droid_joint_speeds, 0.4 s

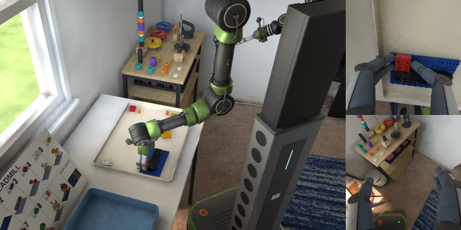R joints 25 -10 126 55 -92 62, 512 -273 328, 72 1 -69, 1 -100 0, 126, tips 0 -75 146, 12 74 147, -12 74 147. L joints 83 -9 88 30 -100 55, 162 493 32, -4 5 -100, 75 -66 -7, 33, tips 0 24 143, 12 -26 146, -12 -26 147. Torso joints 795. Base. Camera -812 876 1166, 69 -36 -63, -44 -90 4

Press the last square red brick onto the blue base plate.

[0.00, 0.00, 0.00, 0.00, 0.00, 0.00, 0.00, 0.000, 0.000, 0.000, 0.000, 0.000, 0.000, 0.000, 0.000, 0.000, -0.37, -0.05, 0.21, 0.15, 0.06, 0.42, 0.70, 0.000, 0.007, 0.002, 0.000, -0.003, 0.000, 0.000, -0.003, 0.000, 0.000, 0.000, 0.000, 0.000]
